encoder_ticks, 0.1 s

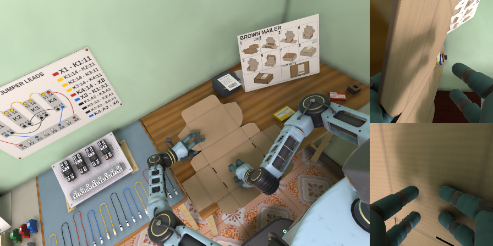R joints 74 10 -106 115 -146 94 111, 387 35 26, 59 0 -81, -81 0 -59, 22, tips 19 -22 131, 19 16 129, -19 16 129, -19 -22 131. L joints 62 34 -81 51 -19 65 -113, 584 92 79, 8 -97 -21, -10 -22 97, 48, tips 19 32 131, 19 -32 131, -19 -37 131, -19 32 131. Torso joints 659. Base. Camera 105 281 888, 59 -18 -79, -50 -85 -18
2892,2158,844,3361,388,3114,3317,22,19,-22,131,19,16,129,-19,16,129,-19,-22,131,2751,2432,1129,2623,1834,2790,757,48,19,32,131,19,-32,131,-19,-37,131,-19,32,131,659,0,0,2048

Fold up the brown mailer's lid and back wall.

2889,2158,838,3352,381,3106,3317,33,19,-22,131,19,27,132,-19,26,132,-19,-22,131,2761,2478,1152,2716,1792,2837,597,48,19,32,131,19,-32,132,-19,-29,130,-19,32,132,658,0,0,2048
